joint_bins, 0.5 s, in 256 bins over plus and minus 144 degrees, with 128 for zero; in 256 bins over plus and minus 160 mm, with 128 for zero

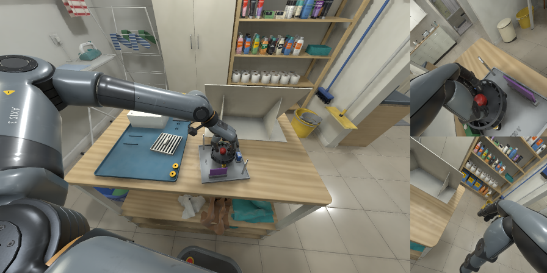R joints 7 81 52 103 -94 112 -172, 381 -419 372, 1 0 -100, 100 1 1, 96, tips 17 -13 122, 29 106 123, 6 107 125, -18 107 121. L joints 94 69 -93 122 113 -38 -24, 483 37 84, 0 0 -100, -9 100 0, 31, tips 17 -23 123, 26 -70 125, 6 -70 124, -13 -40 65. Torso joints 594. Base. Head 15 45. Camera 129 20 511, 68 18 -71, 25 -97 0

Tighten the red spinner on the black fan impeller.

128 128 128 128 128 128 128 255 128 128 128 128 128 128 128 128 128 128 128 128 134 130 115 137 85 133 188 82 128 128 128 128 128 128 128 128 128 128 128 128 129 128 128 128 128 128
